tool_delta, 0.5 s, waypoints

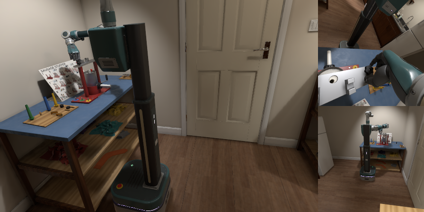R -649 289 1483, -1 100 -2, 55 -1 -83, 23, tips 15 20 124, 15 73 125, 7 43 74, -10 40 66, -21 39 59. Base. Camera 1349, -3 43 90, 100 7 0

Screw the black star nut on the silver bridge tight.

R502500501500502470489t500507500i500492500m500500500r500500500l500500500 B500500500
